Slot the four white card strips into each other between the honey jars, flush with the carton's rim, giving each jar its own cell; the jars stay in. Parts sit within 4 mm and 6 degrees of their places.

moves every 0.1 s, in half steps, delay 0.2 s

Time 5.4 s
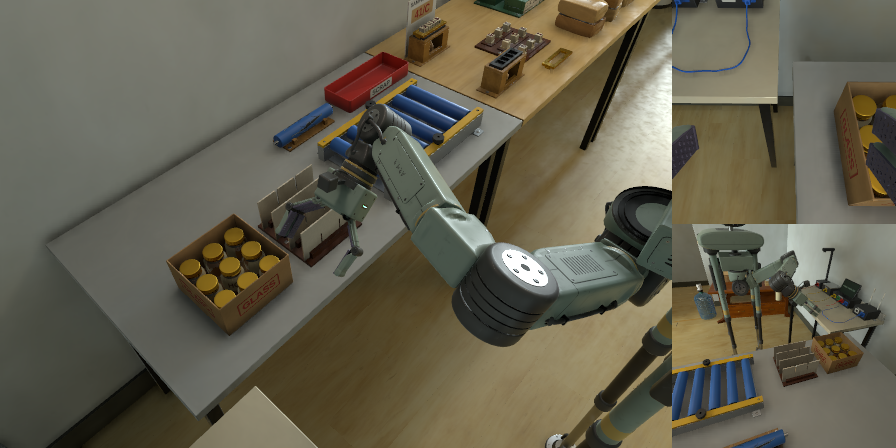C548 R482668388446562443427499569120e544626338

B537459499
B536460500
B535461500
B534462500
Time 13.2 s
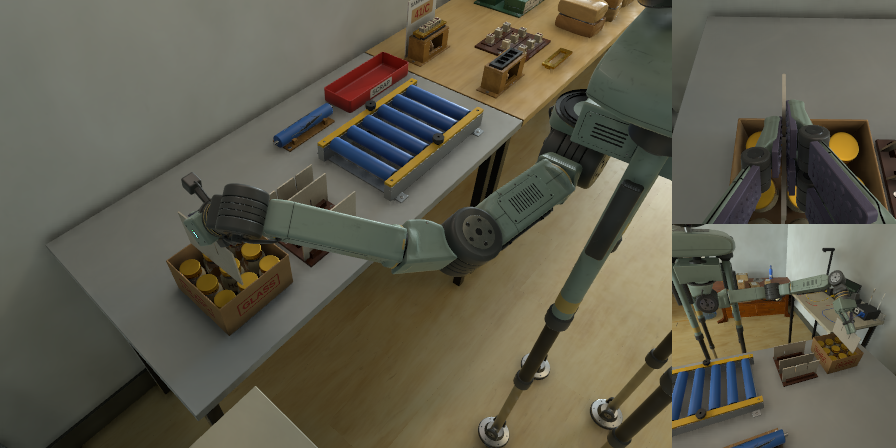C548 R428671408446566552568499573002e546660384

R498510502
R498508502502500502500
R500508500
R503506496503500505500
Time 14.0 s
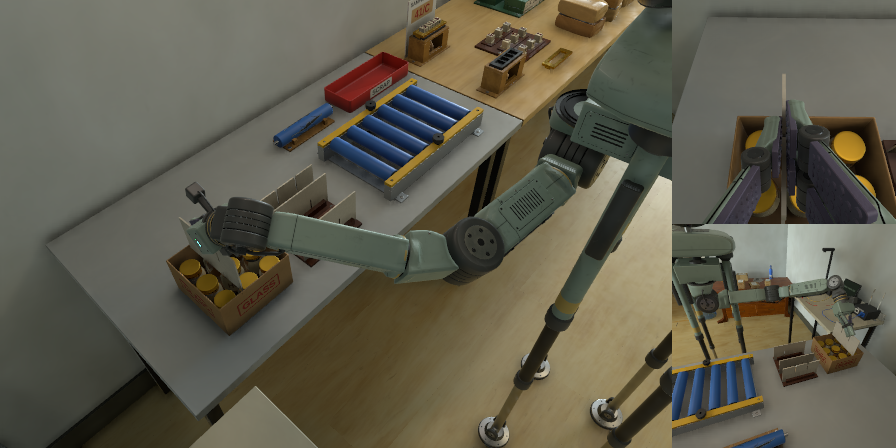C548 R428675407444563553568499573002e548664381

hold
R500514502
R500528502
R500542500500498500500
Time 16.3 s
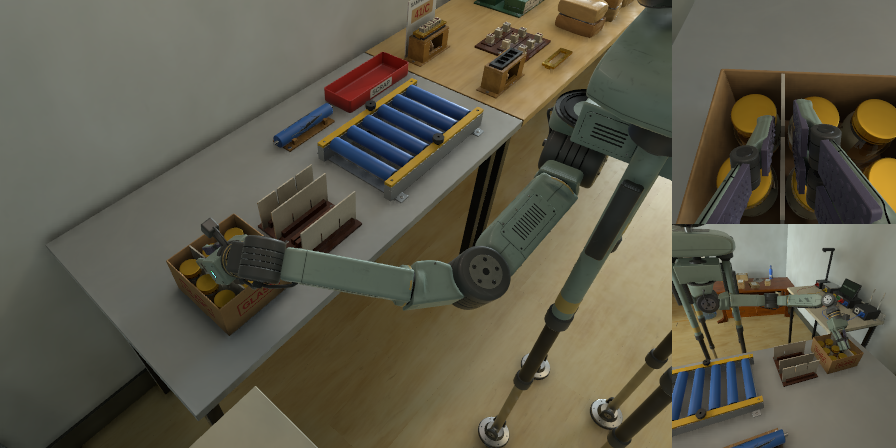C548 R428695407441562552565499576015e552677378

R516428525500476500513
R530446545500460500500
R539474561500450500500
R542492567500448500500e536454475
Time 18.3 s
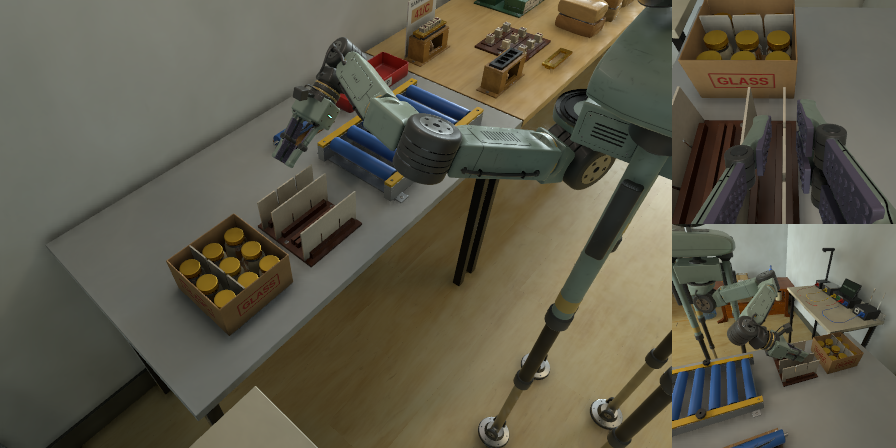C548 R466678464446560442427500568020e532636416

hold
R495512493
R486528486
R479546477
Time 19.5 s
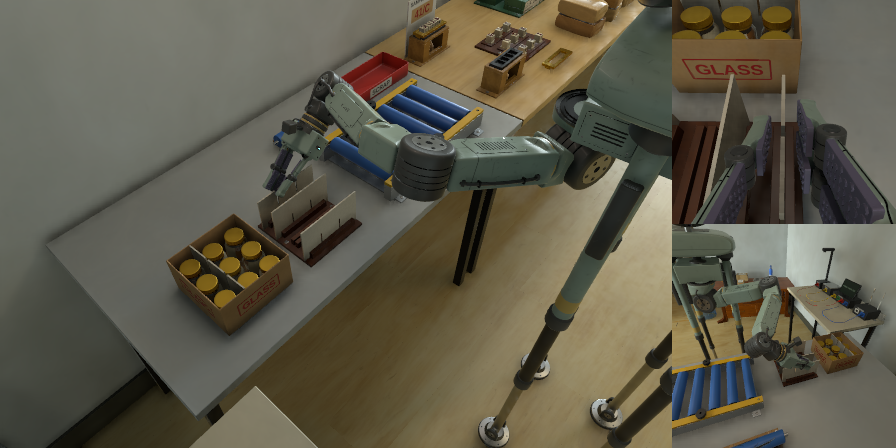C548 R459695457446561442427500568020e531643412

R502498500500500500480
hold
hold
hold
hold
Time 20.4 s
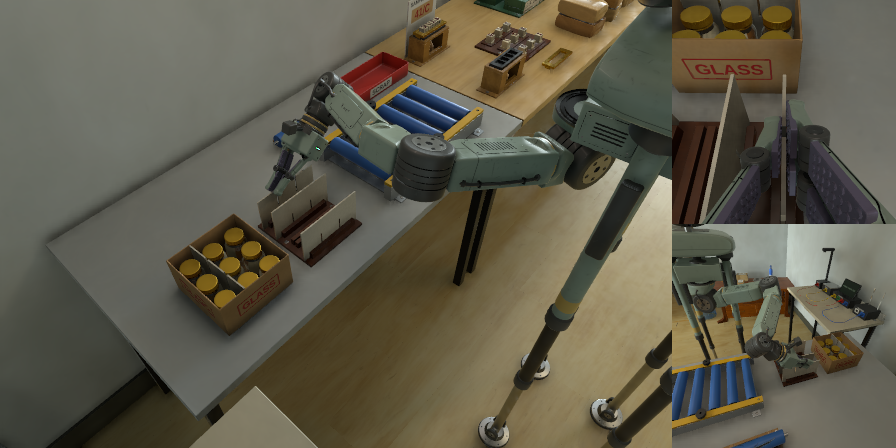C548 R459695457446561442427500568003e531643412

hold
R500482500
R500462500
R500436498
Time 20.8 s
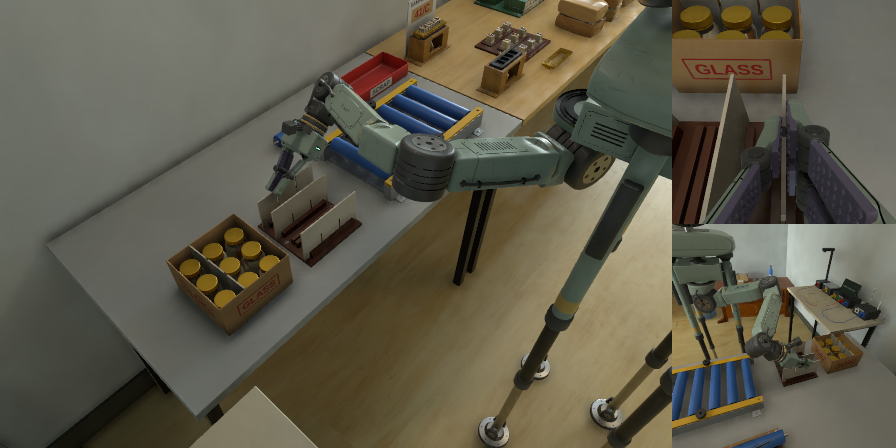C548 R459694457446561442427500568002e531643412

R498418498
R498408498500504500500
R497408495500510500500
R488428484500526500500
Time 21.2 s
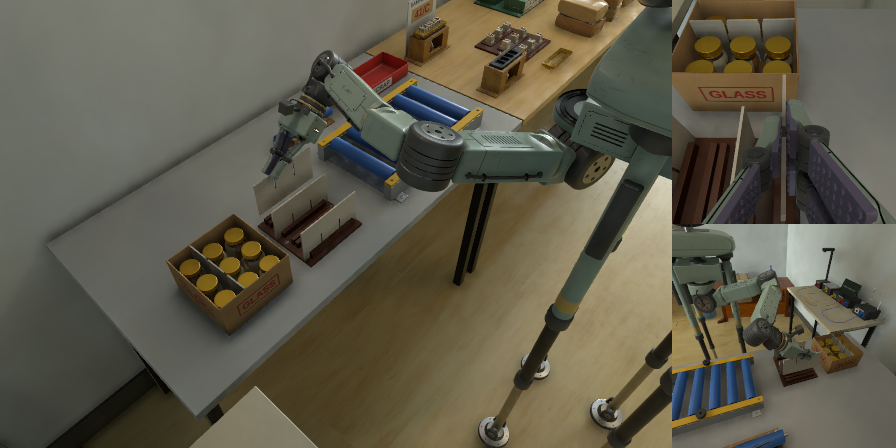C548 R459679456446561442427500568002e533637412

R482452471500544498500
R477474462500552498500e545524404
R474488458500554498500e546550398
R470500455500554498500
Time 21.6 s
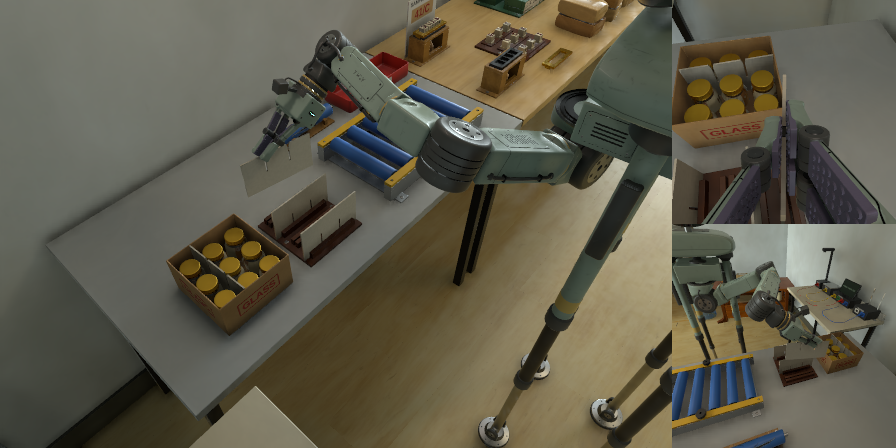C548 R456665452434562457445501584002e541630403

R473502453500556498500
R476500456502554498500
R474502456502554498500
R474504456502554500500
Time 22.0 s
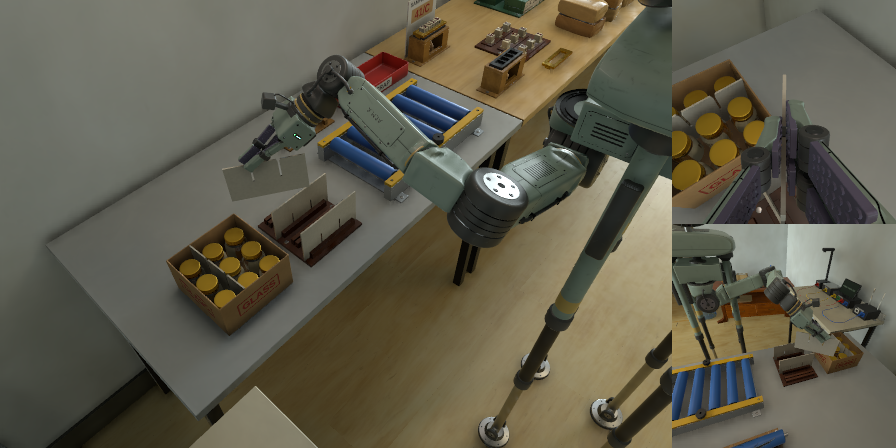C548 R450665443424563486483501599002e551639383

R475502454502554500500
R477502454500554498500
R475502454500554498500
R474504456500552498500
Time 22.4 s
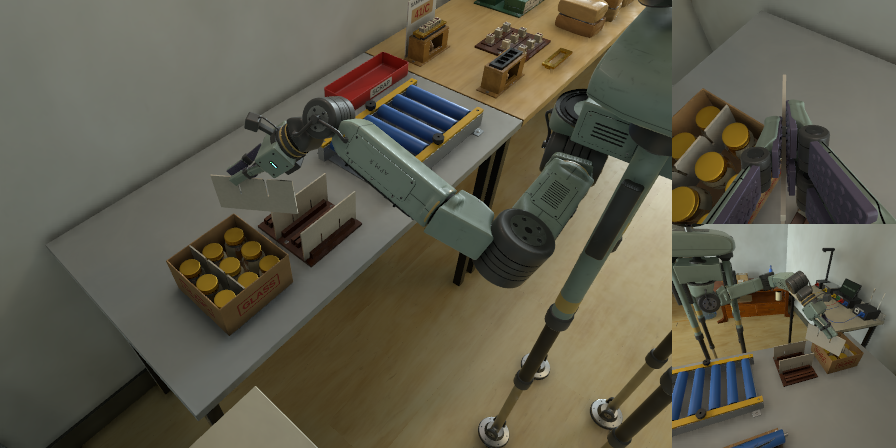C548 R445665433425564518524500597002e561650372

R476508458500552500500
R480516459500544500500
R481522463500534500500
R488522476498518502500
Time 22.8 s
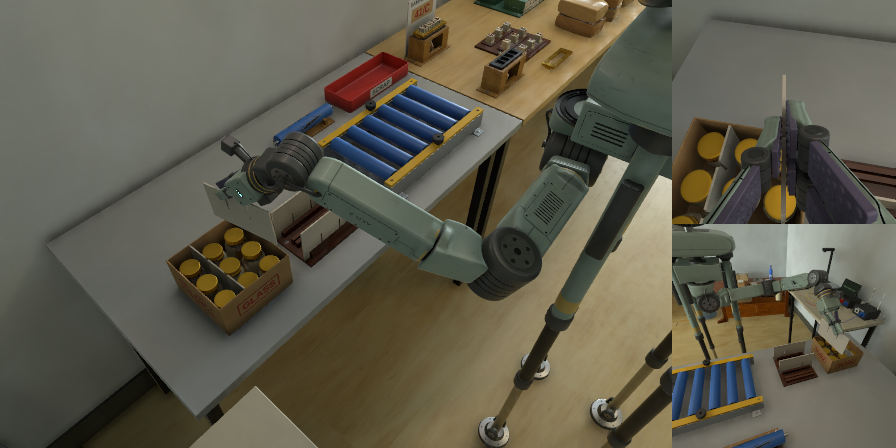C548 R440666423439565546559498581002e559660372

R494518489
R497508495498500500500
hold
hold
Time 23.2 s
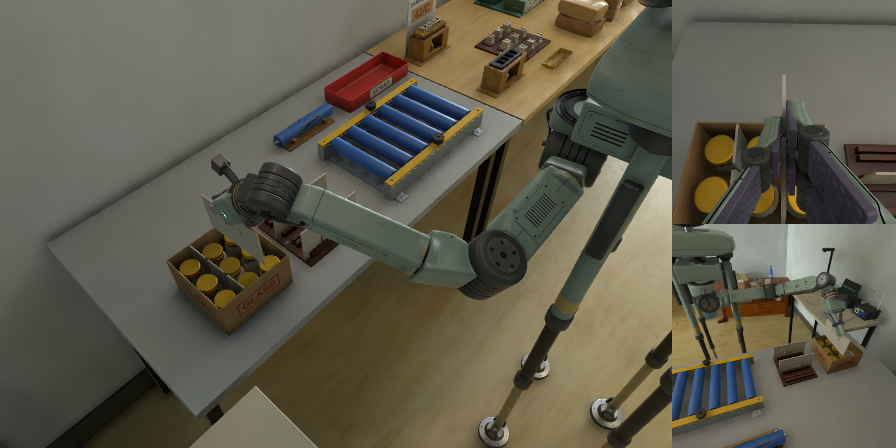C548 R437670418444565552568499574002e555664375

hold
R500502500
R500508500
R500512500
R500512500500502500500
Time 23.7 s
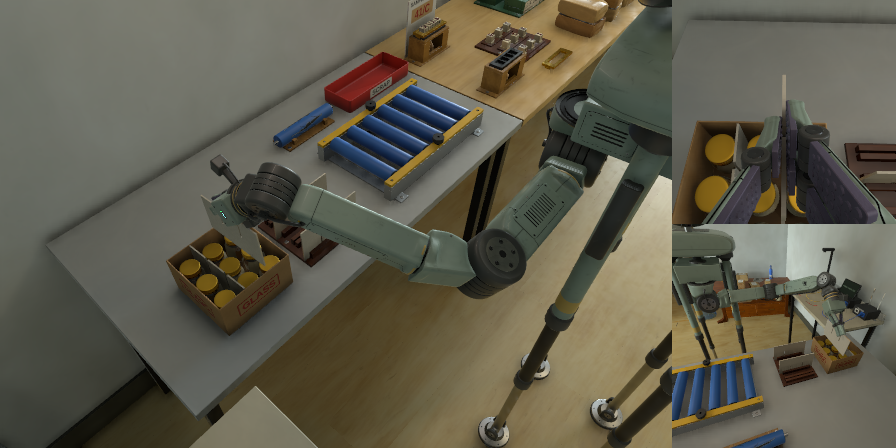C548 R437670418445565552568499574002e554664375

R500510500
R498510500
R498510502
R498508502502500502500
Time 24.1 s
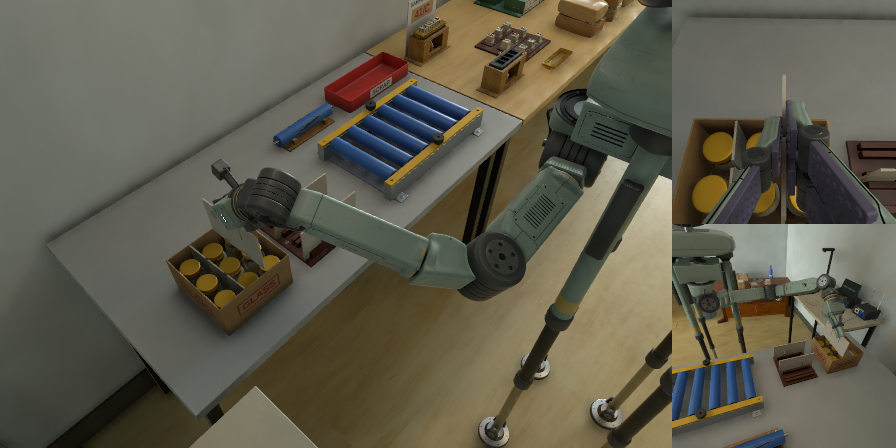C548 R437673418445565553568499573002e555666375

R500506500503500505500
R502508498503500505500
R502510498503500505500
R504508499504500503500
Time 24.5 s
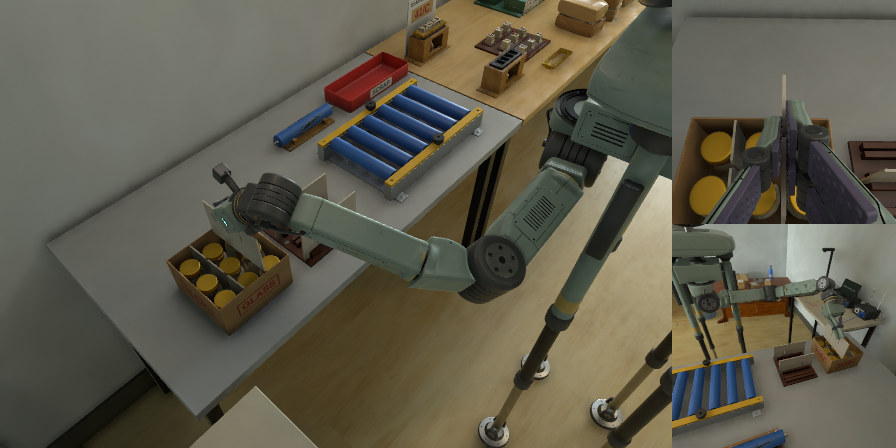C548 R437674418444564553568499573002e555668375

R502506498504500503500
hold
R500500500
hold
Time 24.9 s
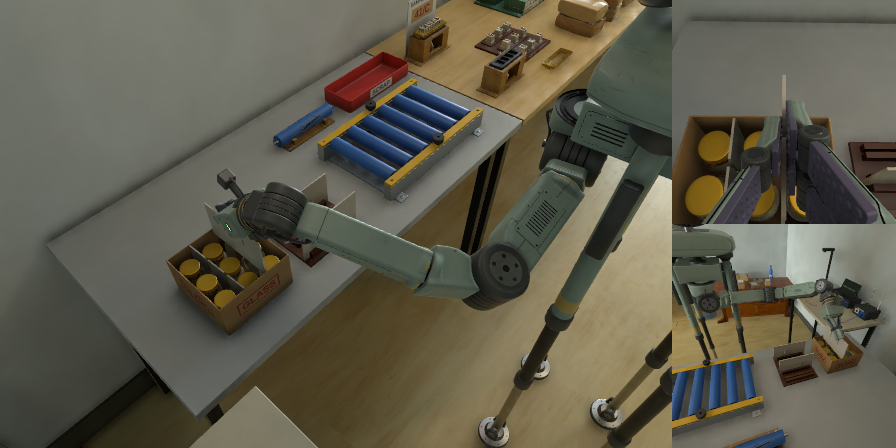C548 R438676418442561555568499573002e557671373

R500502500
R500514500
R500528500
R500538500500498500500
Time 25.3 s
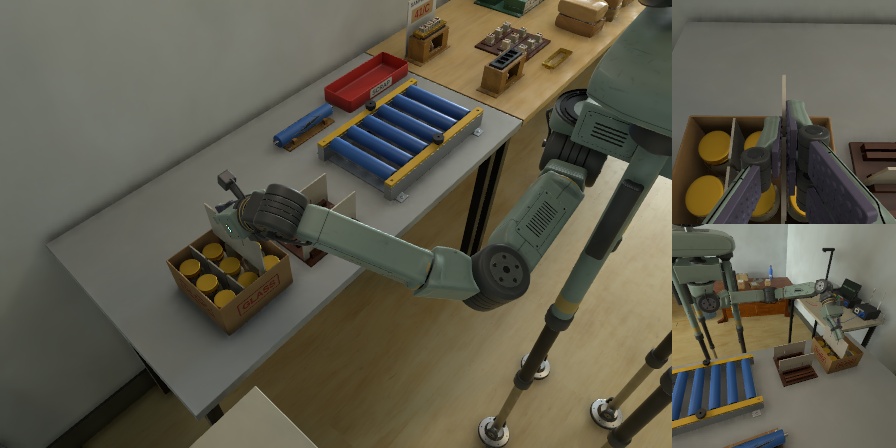C548 R438677418442561555568499573002e557671373

R500546500
R500552500500496500500
R498552500500496500500
R498544498
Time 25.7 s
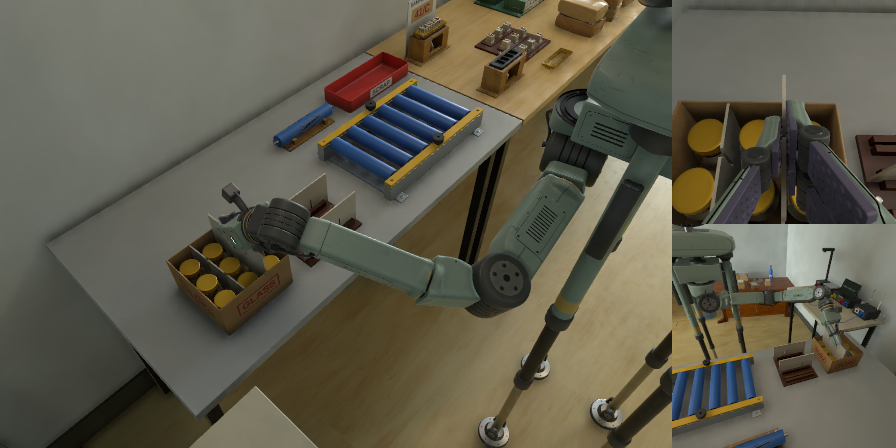C548 R438686418442561554568499574002e558675373

R500534500500498500500
R502524500
R500516500
hold
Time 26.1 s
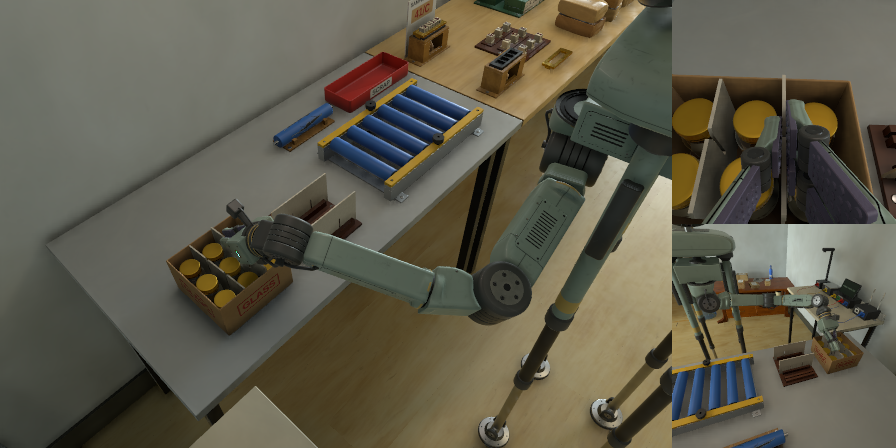C548 R438695418441561553566499575002e560681372

hold
R500502500500498498510
hold
R500498500500500500504
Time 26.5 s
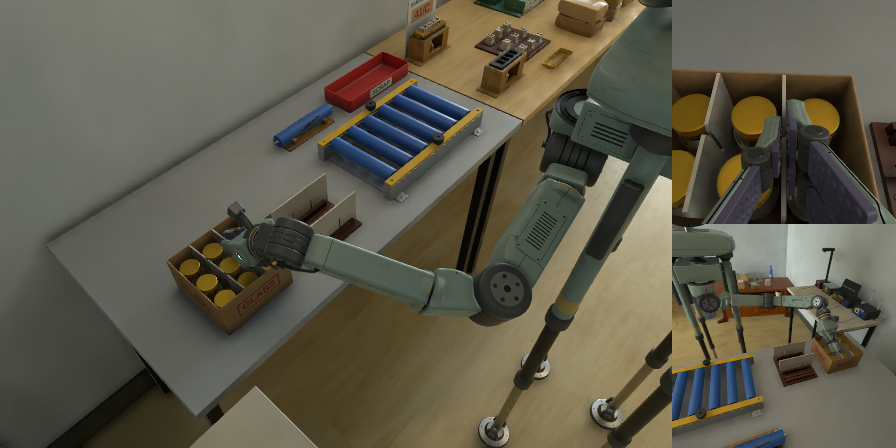C548 R438696418440560553566499575002e561682372

R500482500
R500462500
R503440505498492500500
R510432512498482500513
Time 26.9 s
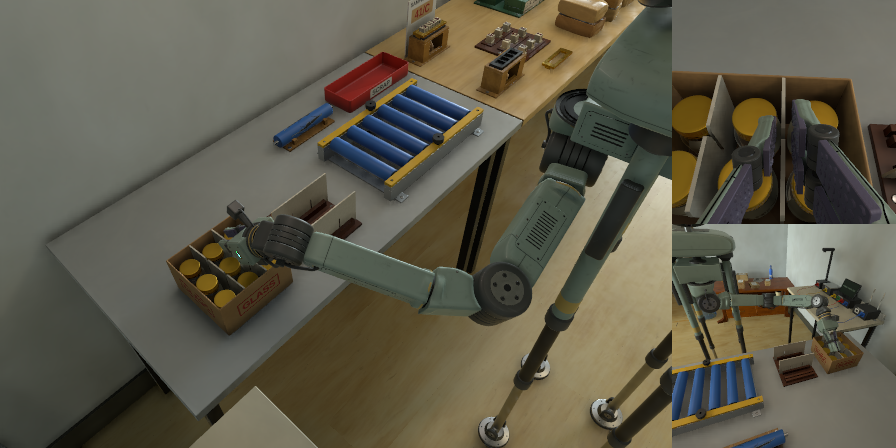C548 R438693418441561553565499576008e560681372

R521440521500468500500
R529458533500454500500
R538478542500448500500
R543492549500444498500e511448494
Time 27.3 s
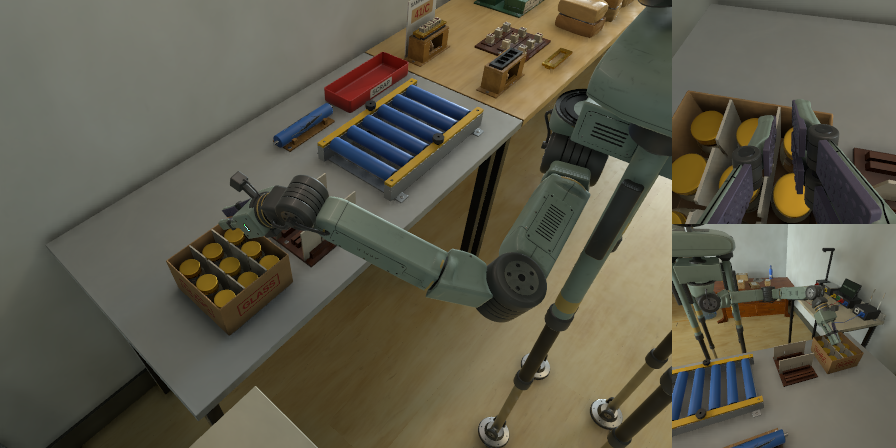C548 R441680421432561540551499586016e563672369

R541500547500446498500
R541500547500446500500
R542500545500446500500
R543498547502444500500
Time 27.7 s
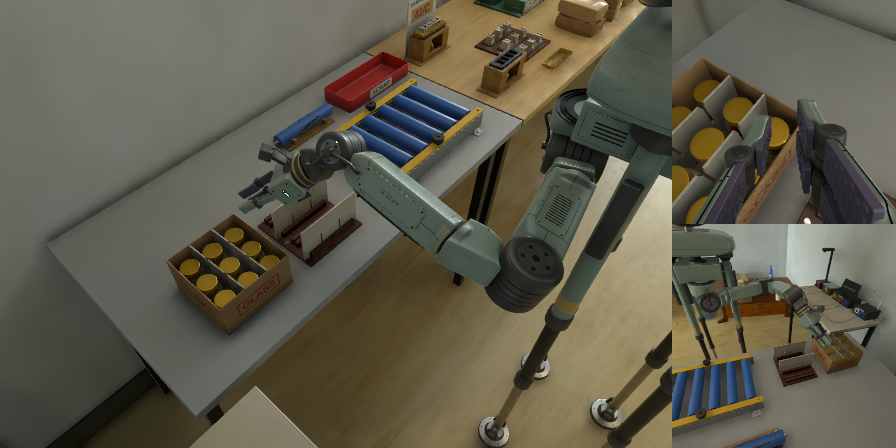C548 R450679431422562509512500599020e566661367

R545500547500442498500
R544502545500444498500
R544500545500444498500e429454582
R545500547500444498500e435434595
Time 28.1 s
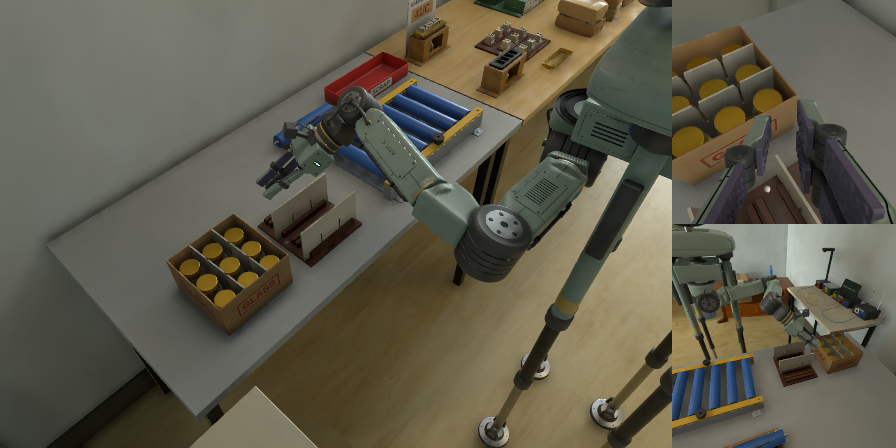C548 R460678441424561477471500596020e555652376

R547500550498446498500e446424603
R547500550498450498500e452444602
R538498542500464498500e468464576
R528500531500482498500e489464547
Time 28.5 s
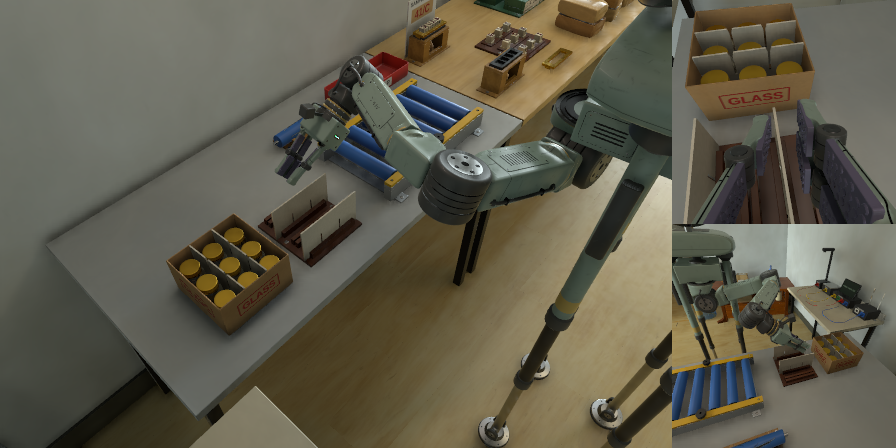C548 R470678452439561449436500577020e541640396

R514500514500494498500
R505500505
hold
hold
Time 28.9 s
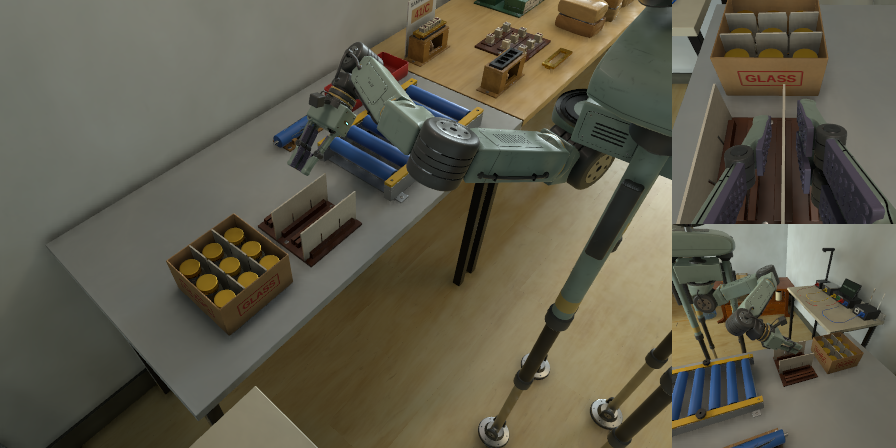C548 R475678457446561442427500568020e537632407

R497512495
R491528491
R486544486
R482554483
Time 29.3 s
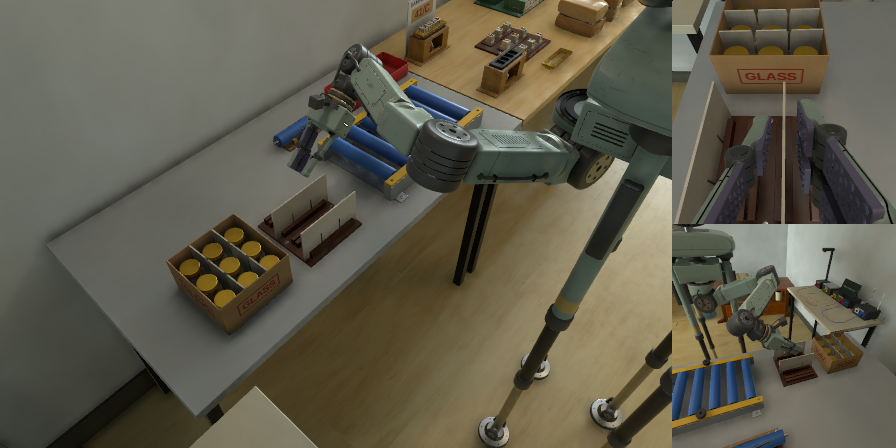C548 R475680456446562442427500568020e537633407

R484550483
R488542486
R492528489
R495520493
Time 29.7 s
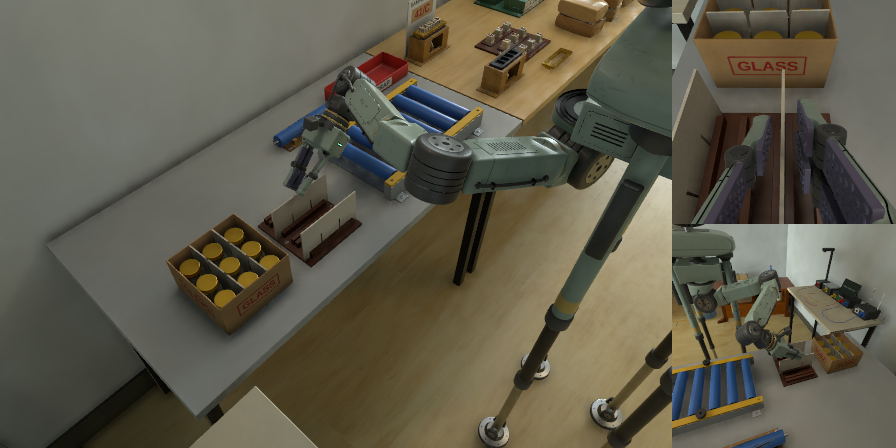C548 R471691453447562442427501568020e536638405

R497512495
hold
hold
R500498500500500500480
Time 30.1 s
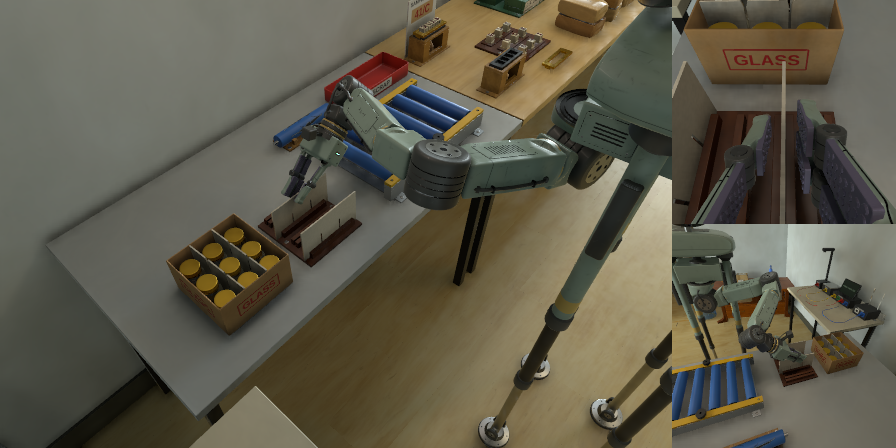C548 R470695452446562442427500568020e536641404

hold
hold
hold
hold
hold
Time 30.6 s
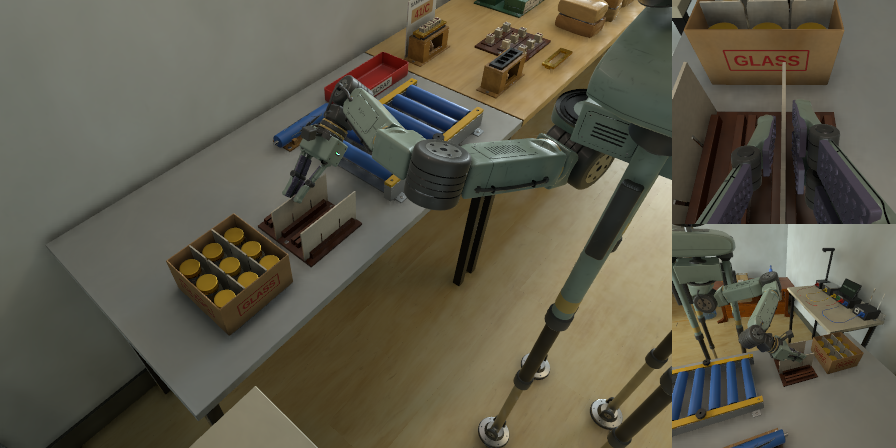C548 R470695452446562442427500568009e536641404

hold
hold
hold
hold
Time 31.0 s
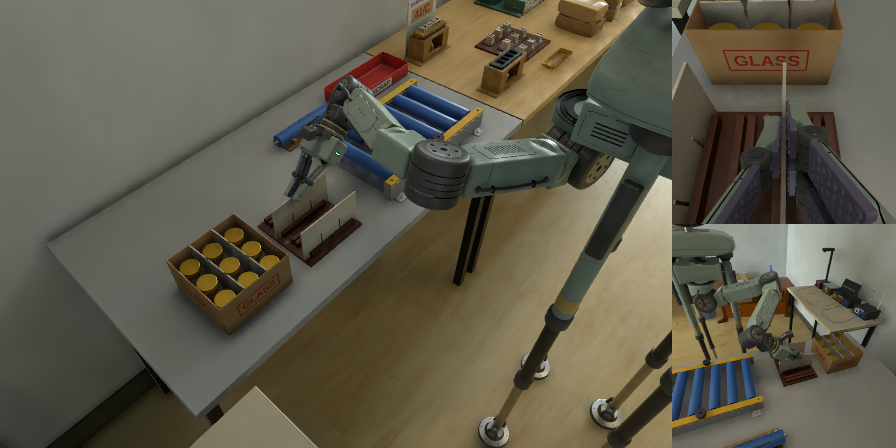C548 R470695452446562442427500568002e536641404

R500480500
R500456500
R502430500
R500410500
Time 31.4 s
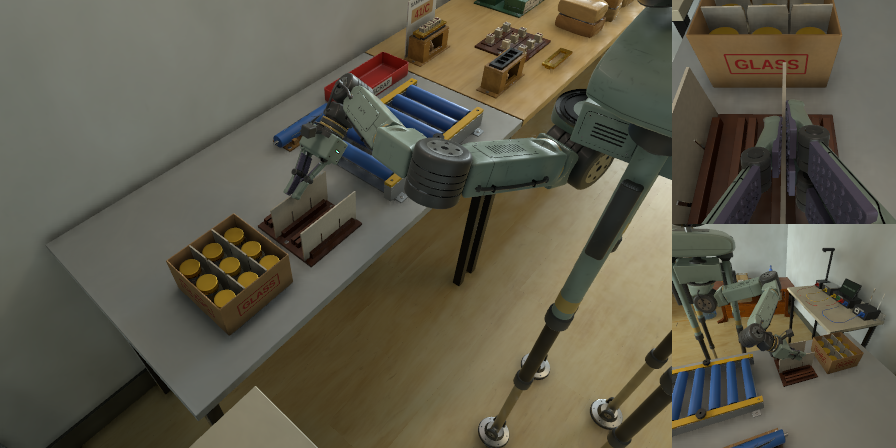C548 R470692452446561442427500568002e536640404

R495398495
R484402485
R462430460502500500500
R439464438
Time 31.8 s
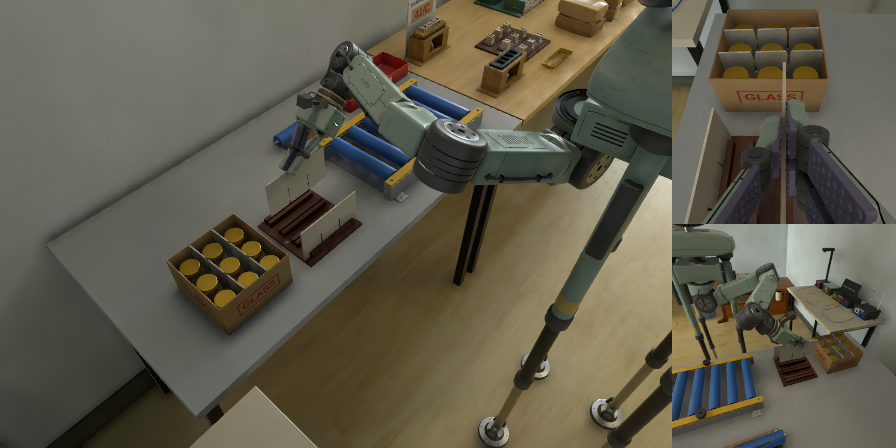C548 R469672451446562442427500568002e540631404

R424486426502500498500
R423498423
R425504424
R423504419502500500500
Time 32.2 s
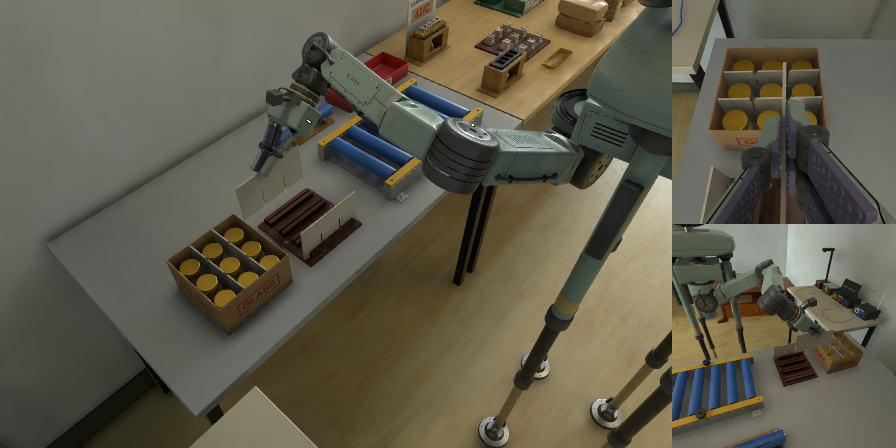C548 R456664437448564443426500568002e543628401

R423506421
R424508426502502500500
R438516440
R453526452500502500500
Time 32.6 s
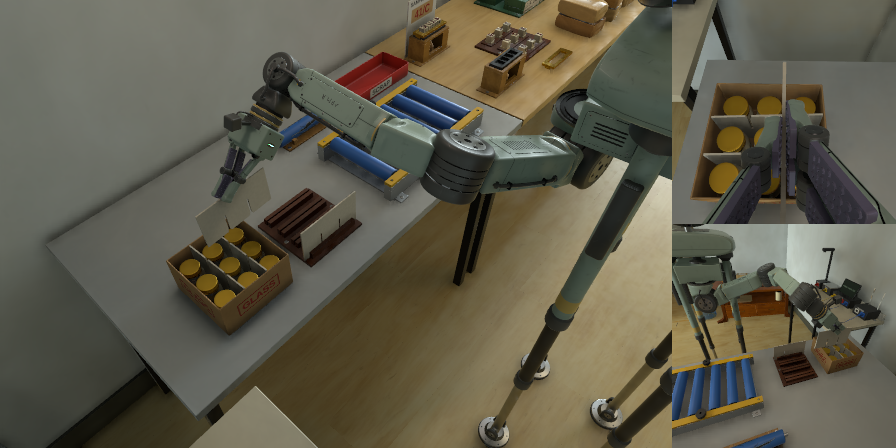C548 R439665420449565444426500567002e542632399

R470526471
R486522488
hold
hold
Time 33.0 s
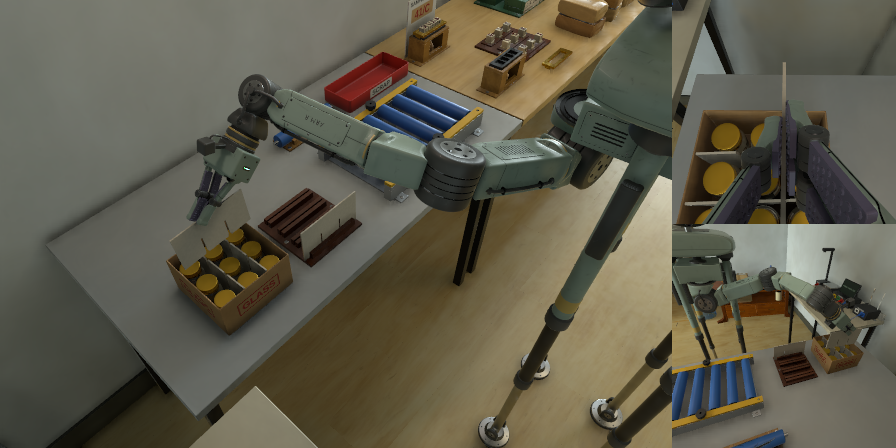C548 R430669411449566445427500568002e540637400

R500502500
hold
hold
hold
R500502500
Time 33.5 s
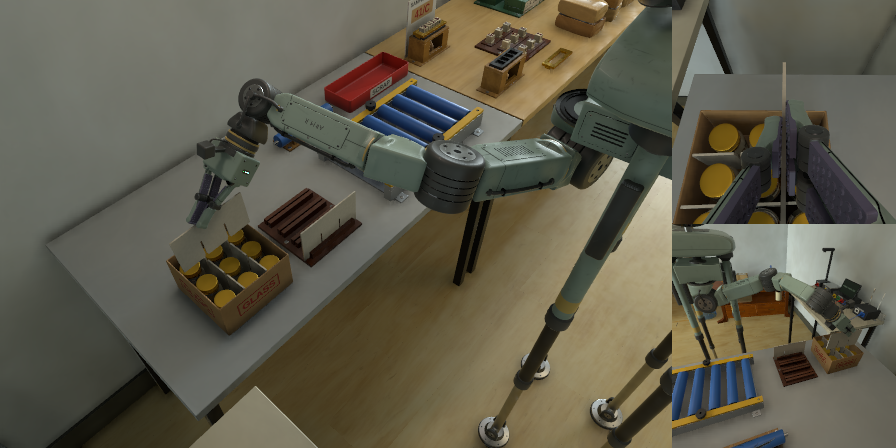C548 R430670411448565445427500568002e539638400

R498506500500498500500
R498508500
R498510502
R498512500
R498510498
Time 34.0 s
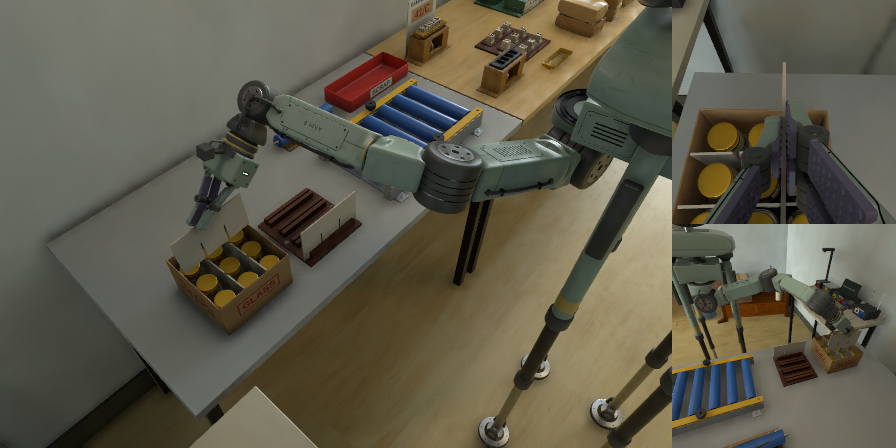C548 R430672411449565444426500568002e539638400

R498508498
R500508500498500502500
R502508502495500503500
R504508503495500505500
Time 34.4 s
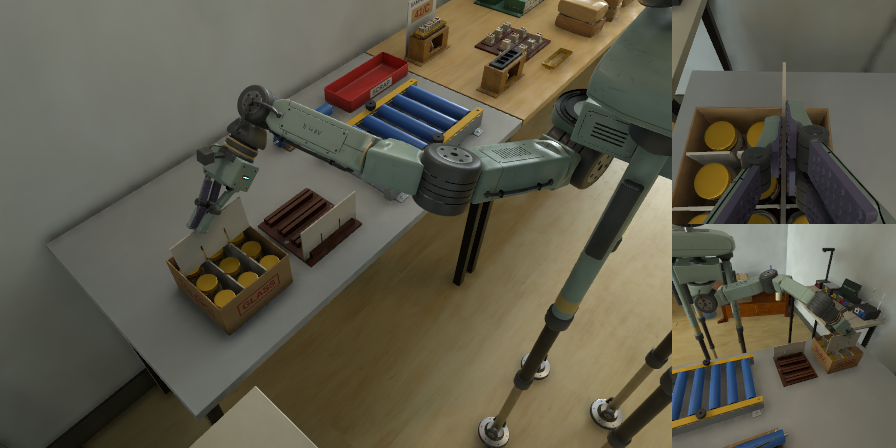C548 R429674411449565444426500568002e539639400

R504510503
R504508503498500502500
hold
hold
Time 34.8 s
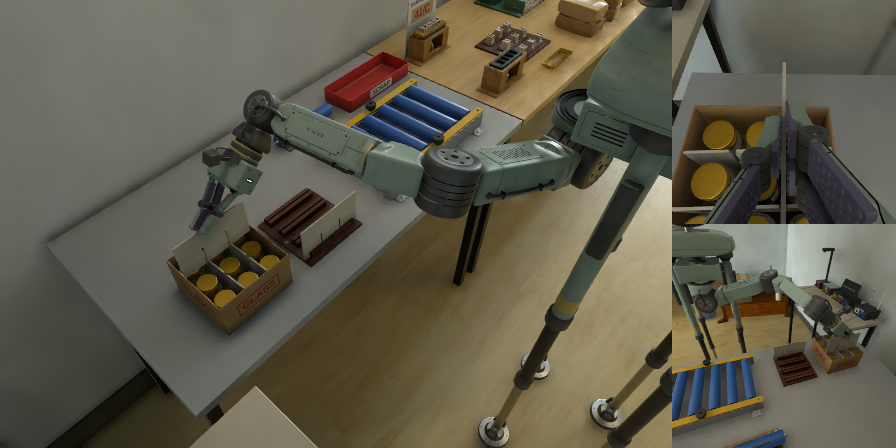C548 R430676411447562442426500568002e539640399

hold
R498512500
R498526500
R500540500
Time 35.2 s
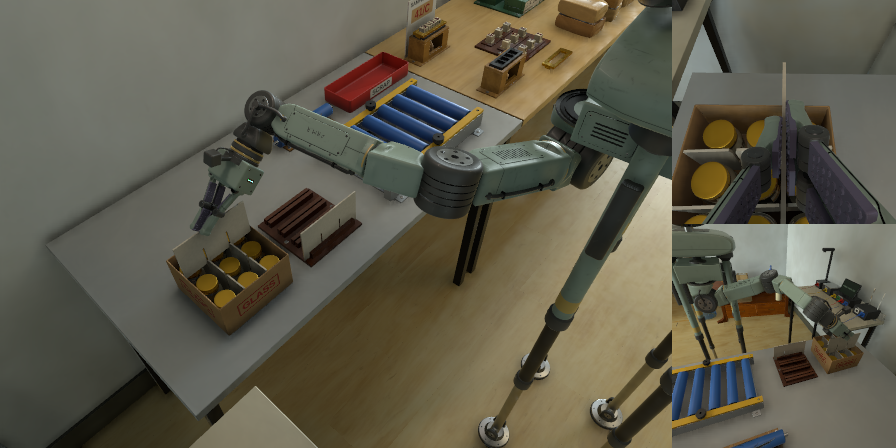C548 R430676412447562442426500568002e539640399

R500548500
R500554500
R500550502
R500542500
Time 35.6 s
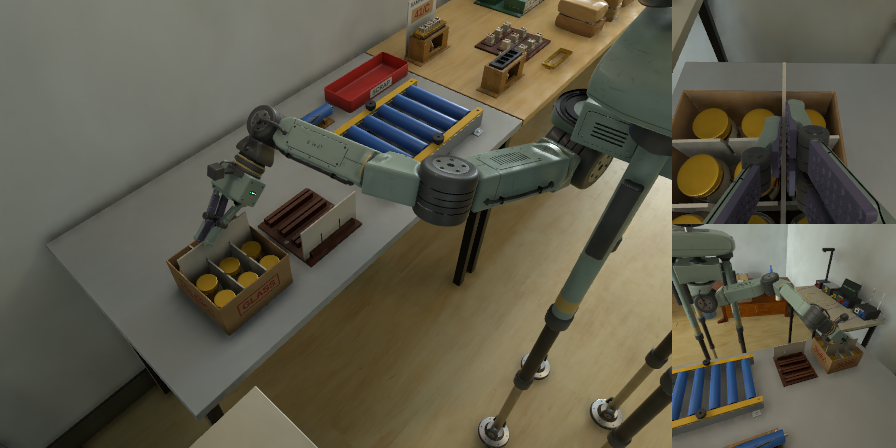C548 R430685412447562442426500568002e538644398

R500534500
R500522500
R502516500
R500510500
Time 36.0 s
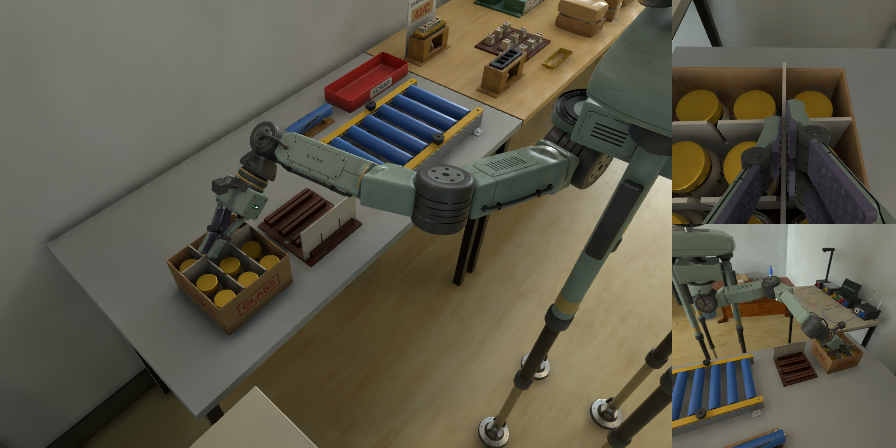C548 R430694412447562442426500568002e538648397

hold
hold
hold
R500500500500500500510
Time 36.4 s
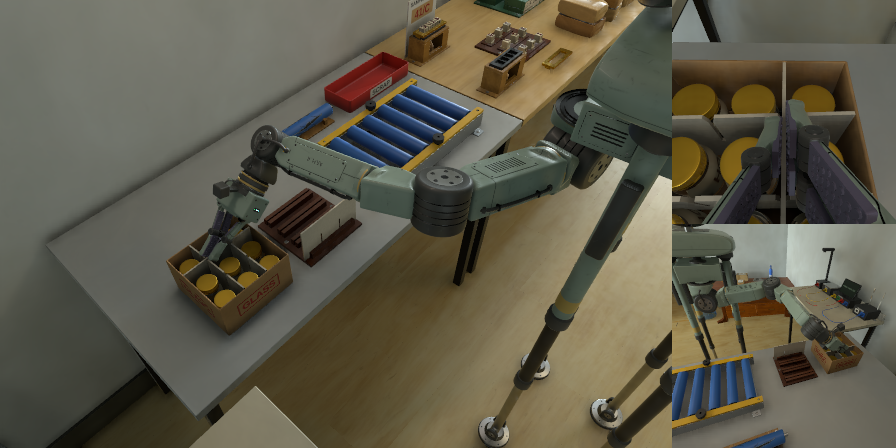C548 R430696412447562442426500568002e537649397

hold
R500490500
R500474500
R504454501
R510434503500500500493
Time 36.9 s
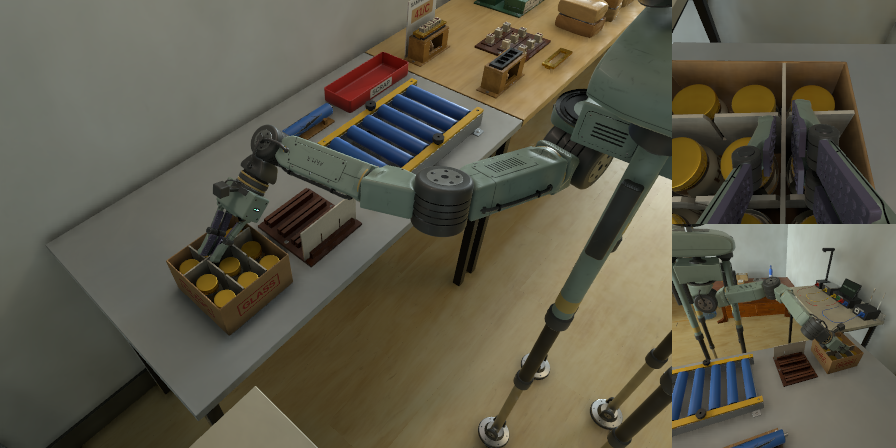C548 R430695412447562442426500568016e537649397

R528430514500500500504
R557444527
R575468536
R587488542
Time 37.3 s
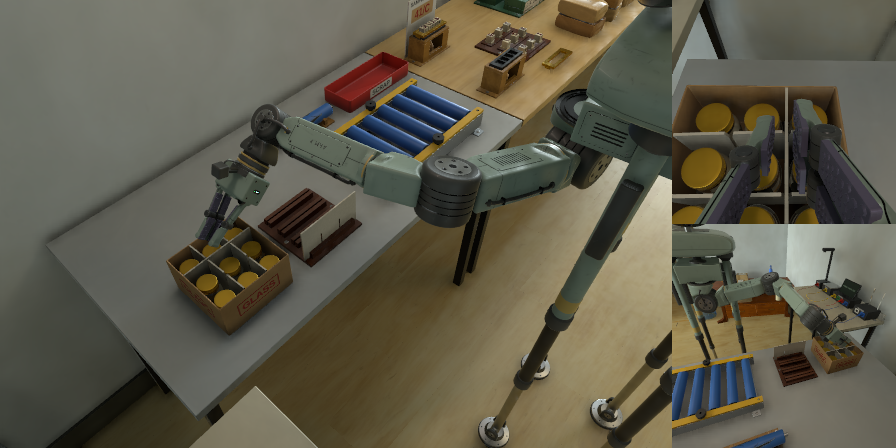C548 R433682413447562442427500568013e540642397

R591500542
R589502542502500498500
R588502544
R590504544
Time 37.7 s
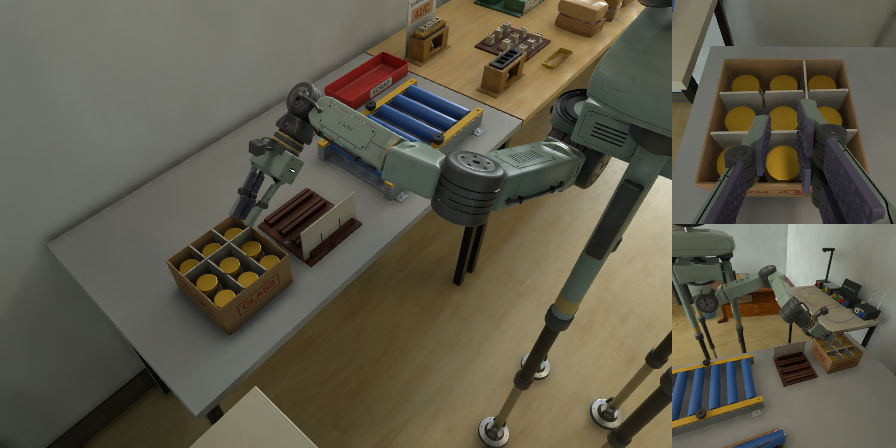C548 R451678422446561442427500568020e546636391

R590504544
R591502542
R589502542
R585502541
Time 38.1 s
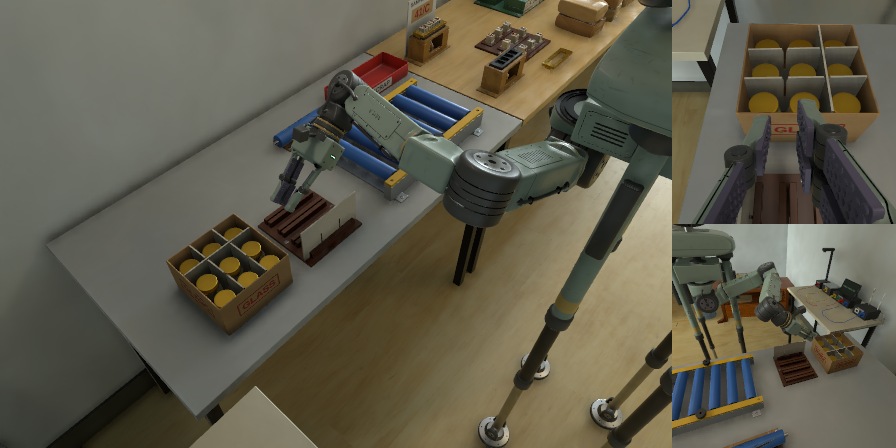C548 R471678431446562443427499569020e550633388

R568502535
R547502523501498496500
R528502512
R511502506
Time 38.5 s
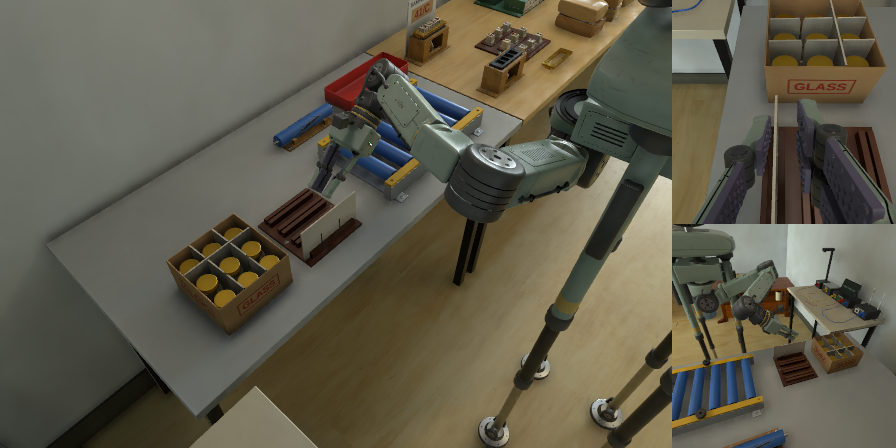C548 R488678440446562443427499569020e550631389

hold
hold
hold
R497514495
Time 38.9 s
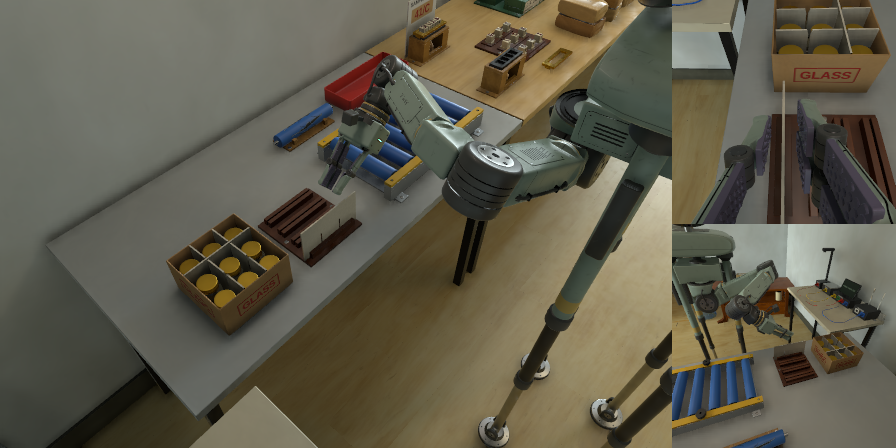C548 R492678441447563443427500568020e549631390

R491528491
R486544484
R483554481
R484550483
